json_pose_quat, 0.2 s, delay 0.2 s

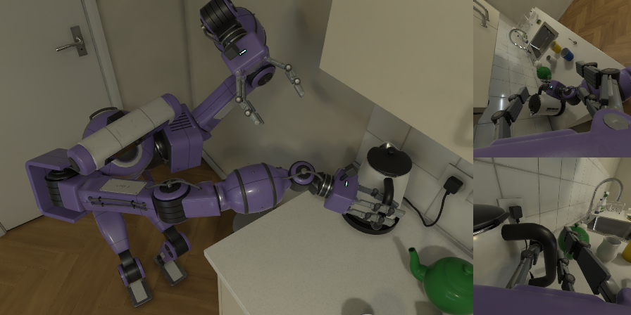R 764 482 174, 78 60 -17, 58 -80 -16, 31. L 518 275 438, 82 10 -56, -26 -80 -53, 100. Camera 1000 -180 924, -58 41 -70, 57 82 1
{"right": {"position": [0.764, 0.482, 0.174], "rotation": [0.257, -0.740, -0.186, -0.592], "gripper": 0.031}, "left": {"position": [0.518, 0.275, 0.438], "rotation": [0.188, -0.848, 0.251, -0.427], "gripper": 0.100}}

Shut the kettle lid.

{"right": {"position": [0.761, 0.480, 0.177], "rotation": [0.262, -0.749, -0.154, -0.589], "gripper": 0.000}, "left": {"position": [0.517, 0.274, 0.439], "rotation": [0.188, -0.848, 0.251, -0.428]}}
